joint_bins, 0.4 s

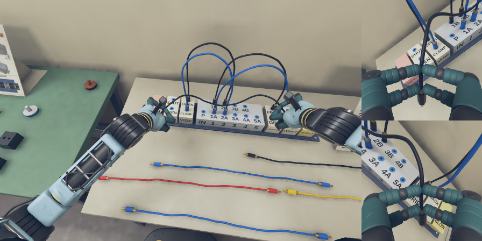R joints -1 80 -21 121 28 -39 105, 520 -352 158, 76 3 -65, 45 -74 50, 0, tips 19 -7 109, 19 8 109, -19 9 109, -19 -9 109. L joints 12 26 -38 118 6 -59 91, 522 62 141, 74 -31 -59, -59 -73 -35, 0, tips 19 7 109, 19 -8 109, -19 -9 109, -19 9 109. Torso joints 753. Base. Head 0 54. Camera 125 -1 643, 58 0 -81, 0 -100 0

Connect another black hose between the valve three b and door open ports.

111 87 143 110 87 178 154 0 128 128 128 128 128 128 128 128 128 128 128 128 112 128 140 123 117 174 150 0 128 128 128 128 127 129 128 127 129 128 129 129 128 128 128 128 128 128
